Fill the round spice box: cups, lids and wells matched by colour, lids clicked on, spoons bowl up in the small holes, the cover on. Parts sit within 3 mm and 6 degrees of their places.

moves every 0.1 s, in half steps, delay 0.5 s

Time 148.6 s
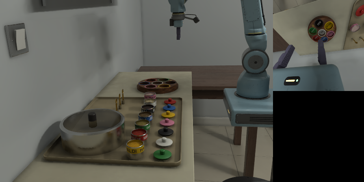C518 R552549616501600500483500401072e623471584

hold
B500503500
B500512500
B500524500
B500536500
B500545500
B500553500
B500559501
B500561501
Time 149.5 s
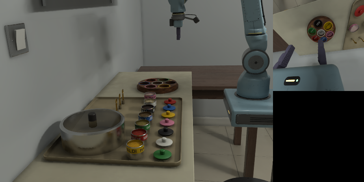C518 R551549613501600500483500401072e622471583

B500562500
B500561500
B500559500
B500552500
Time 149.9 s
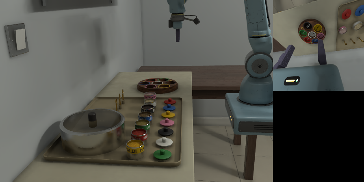C518 R548549593501600500483500401072e619471564

B500543500
B500533501
B500522501
B500511500
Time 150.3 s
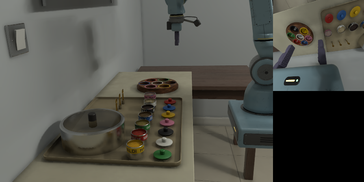C518 R543549566501600500483500401072e615471538

hold
hold
hold
hold
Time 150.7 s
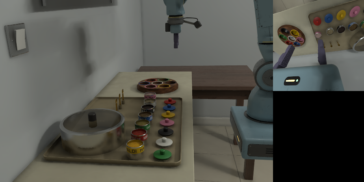C518 R540549548501600501484501401072e611471518

R490508503500498500491
R478518506
R459534511500496500500
R443546516500496500500
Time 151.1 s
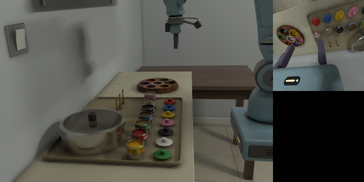C518 R540549547501600500484500401072e611471516

R429562519500496500500
R427572521500496500500
R433582519500496502500
R441588516500496502500
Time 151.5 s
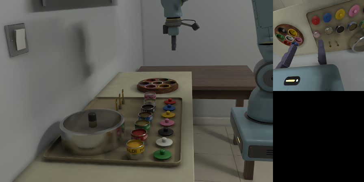C518 R537552548501600500485501401063e608472517

R453596511500496502500
R463600511500496502500
R476594508500496502500
R484584505500496500500
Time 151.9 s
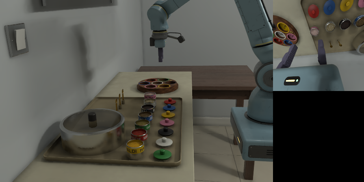C518 R522566552501600500488500401063e591477522

R492564503500496500500
R498544500
R502524500500498502500
R500510498
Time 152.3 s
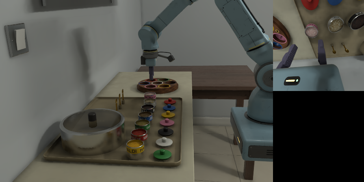C518 R513587555500600500492500400063e575485528

hold
hold
R500500500
hold
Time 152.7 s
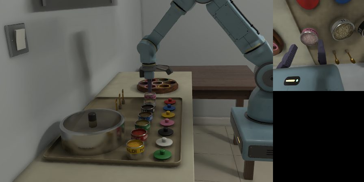C518 R511600555500600500494500400063e567492531

hold
R500510498
R500518498
R498526500
R500528502
R500526502
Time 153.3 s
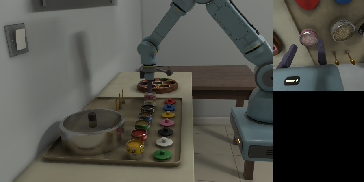C518 R511600555500600500495500400063e566492531

R500520502
R500510502
R500504500
hold
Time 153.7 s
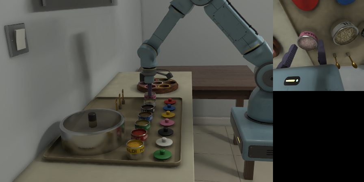C518 R511605555500600500495500400063e564494532

R500500500
hold
hold
hold
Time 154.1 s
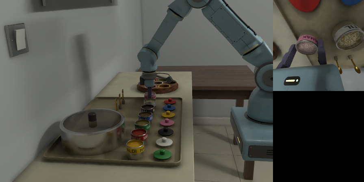C518 R511608555500600500495500400063e562496533

R500500502
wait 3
R500500500500500500460
R500500500500500500460
R500500500500500500460
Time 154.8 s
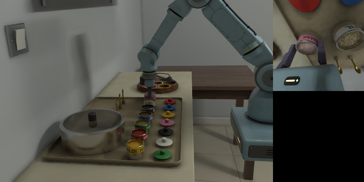C518 R511608555500600500495500400063e562496533

R500500500500500500460
R500500500500500500490
R500500500500500500490
R500494500500500500490
R500482500
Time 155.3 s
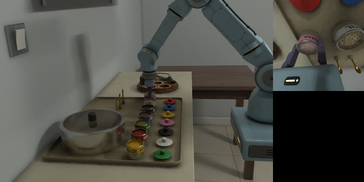C518 R511608555500600500495500400053e562496533

R500462504
R501440510
R502432532
R504434558
R504452582
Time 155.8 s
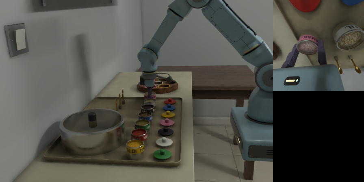C518 R511608555500600500495500400053e562496533

R505478594
R505496602
R505506604
R505510596
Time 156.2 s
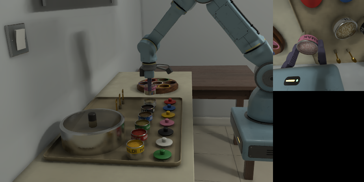C518 R511597558500600500495500400053e568491532

R504512584
R505510564
R503510546
R500510526
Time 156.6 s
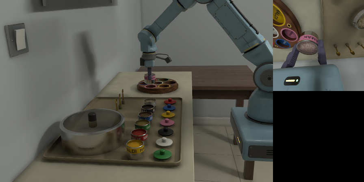C518 R512590578500600500495500400053e570493541

R501506512
R500504502
hold
hold
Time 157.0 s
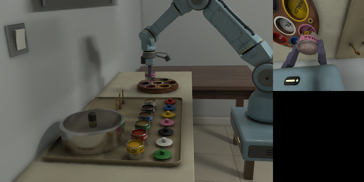C518 R513593596500600500495500400053e568499552

hold
R500514496
R500528494
R500538494
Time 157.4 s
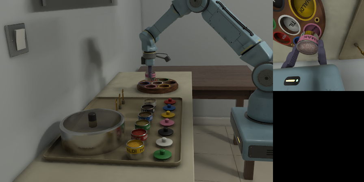C518 R514594600500600500495500400053e568501554

R500538498
R500534500
R500526500
R500520500
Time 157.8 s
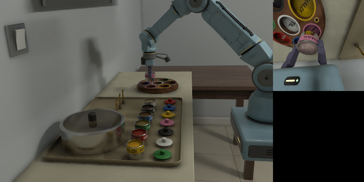C518 R513595600500600500495500400053e567501554

R500518500
R500512500
hold
hold
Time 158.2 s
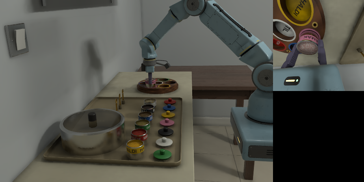C518 R513603599500600500495500400053e565504556

R500504500500500500510
hold
R500502500
hold
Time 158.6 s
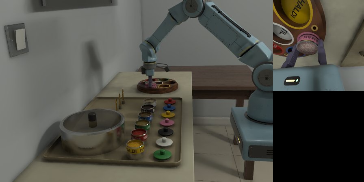C518 R513607599500600500495500400053e564506557

R500492498
R500480498
R499462490
R499442480
R499448452
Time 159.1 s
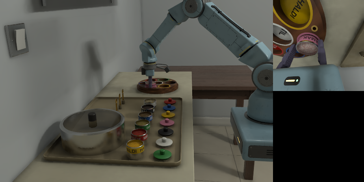C518 R513607599500600500495500400063e564506557

R498478418
R494502392
R494508386
R494508388
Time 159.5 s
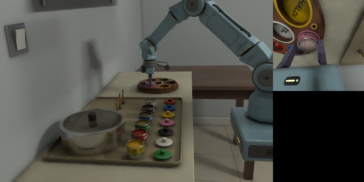C518 R513603598500600500495500400063e565504555

R494508386
R494508386
R494508386
R494508390
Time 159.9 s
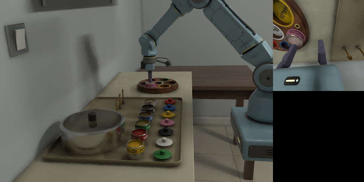C518 R513597582500600500495500400063e567496545

R495508400
R496506418
R498504442
R500502466
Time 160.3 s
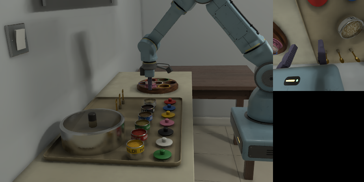C518 R512598557500600500495500400063e567492532

R499502482
hold
R500500498
hold
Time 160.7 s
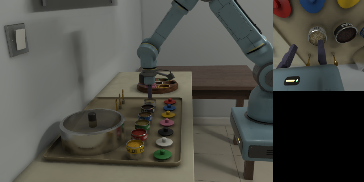C518 R511600536500600501495501400063e566490521

hold
hold
R500508500
R500518500
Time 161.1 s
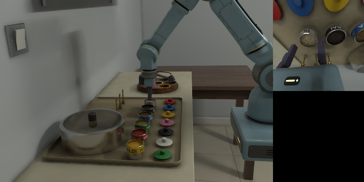C518 R510600531499600500495500400063e566490519

R498526500
R500528502
R500526502
R500520502
R500510502
hold
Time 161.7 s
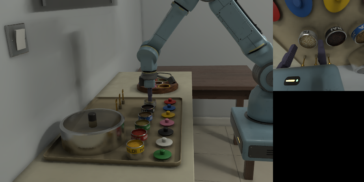C518 R510602531499600500495500400063e565490519

hold
hold
R500500500500500498460
R500500500500500500460
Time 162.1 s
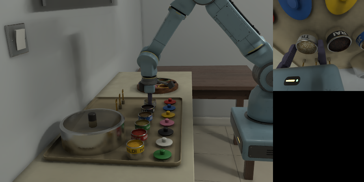C518 R510608531500600500495500400063e562493520

R498500500500500500460
R500500500500500500460
R500498500500500500490
R500488500500500500490
R500472502500500500490
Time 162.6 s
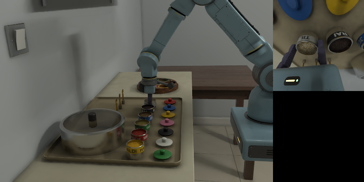C518 R510608531500600500495500400061e562493520

R503448510
R506430524
R508430550
R512442577
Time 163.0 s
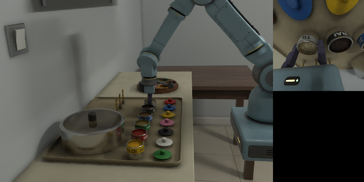C518 R510608531500600500495500400053e562493520

R515466597
R517488603
R516502607
R518504607
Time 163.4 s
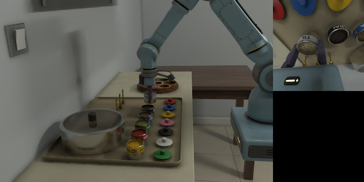C518 R511598534500600500495500400053e568489520

R517504605
R517504605
R518506607
R518506609
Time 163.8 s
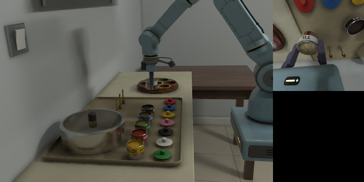C518 R514590553500600500495500400053e573487528

R516506607
R515506605
R515508593
R514508579
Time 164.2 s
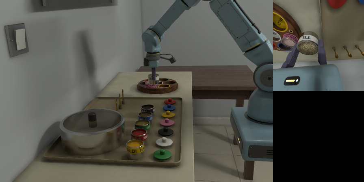C518 R517591576500600500495500400053e573490540

R510510559
R507510540
R503508520
R501504508
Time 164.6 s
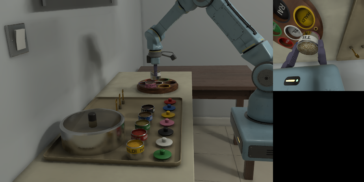C518 R521592599500600500495500400053e572496553

R500502502
hold
hold
hold
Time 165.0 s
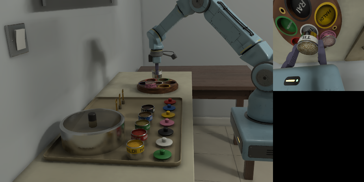C518 R523594613500600500495500400053e572502561

R502514500
R502528500
R502534500
R500534500
R500530500
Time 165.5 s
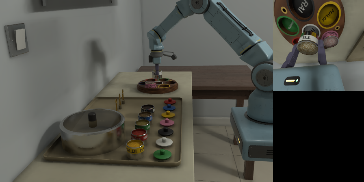C518 R524595614500600500495500400053e572503562

R500524500
R500522500
R500520500
hold
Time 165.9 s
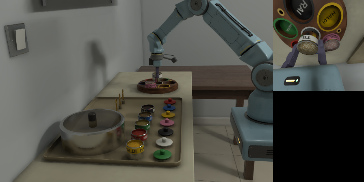C518 R524600614501600500495500400053e571504563

R500502500
hold
hold
R500502500500500500510
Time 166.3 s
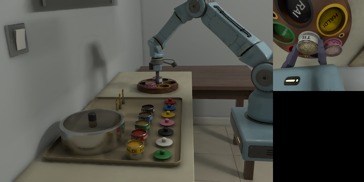C518 R524606614500600500495500400053e569507564

hold
hold
hold
R500494500
R500482498
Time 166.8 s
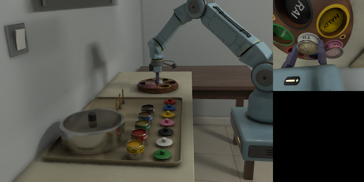C518 R524607614500600500495500400054e569507565

R499460490
R497440480
R493448454
R486476421
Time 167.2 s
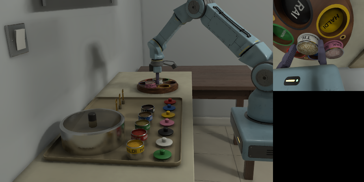C518 R524607614500600500495500400063e569507565

R481498395e493466436
R482506387e491470434
R482506387e494474438
R482506391e494478442
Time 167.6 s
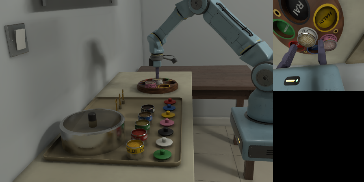C518 R523597611500600500494500400063e571503561

R482506391e494480442
R482504389
R482504389
R482506389
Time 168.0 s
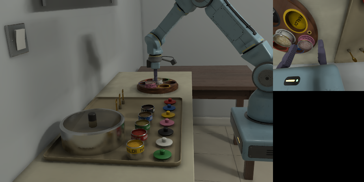C518 R520597588500600500494500400063e571496549

R482506391
R482506389
R480506389
R480504389
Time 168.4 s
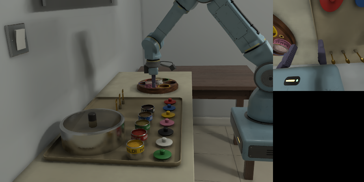C518 R516598564500600500494500400063e569491536

R483504395
R485504401
R488504421
R490504443
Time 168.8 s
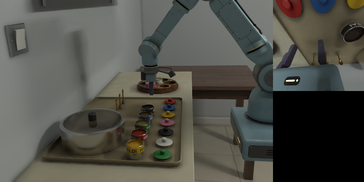C518 R512599540500600500495500400063e568489524

R493502464
R497502484
R500500494
hold
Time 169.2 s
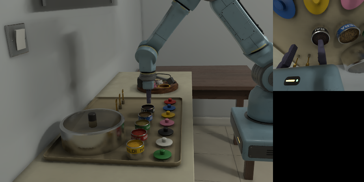C518 R508600518500600500495500400063e566490512

hold
hold
R498510500
R498518500
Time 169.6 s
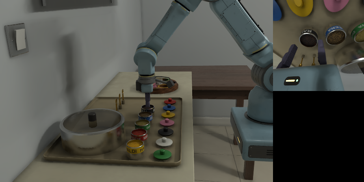C518 R507600512500600500494500400063e565490508

R498526500
R500528502
R500526502
R500520502
R500510502
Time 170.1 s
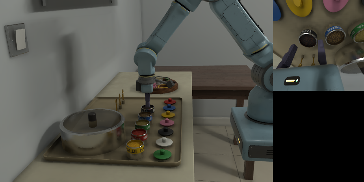C518 R507601511500600500495500400063e564491508

hold
hold
hold
R500500500500500500460
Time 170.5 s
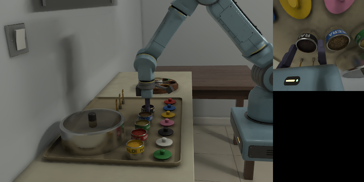C518 R507607511500600500495500400063e561493508

R500500500500500500460
R500500500500500500460
R500502500500500500460
R500500500500500500490
